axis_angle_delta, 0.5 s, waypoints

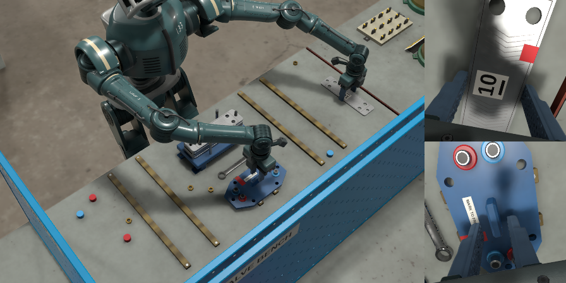R 542 47 894, 0 0 -100, 100 -1 0, 29. L 464 621 829, 0 0 -100, -1 100 0, 63. Base. Camera 1197 -698 2364, -47 39 -80, 64 77 0

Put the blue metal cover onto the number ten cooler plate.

right rotation: -0.06 0.95 0.31 0.1
left position: -1.2 -4.5 4.9; rotation: 0.02 0.00 -1.00 10.9; gripper: 5.3
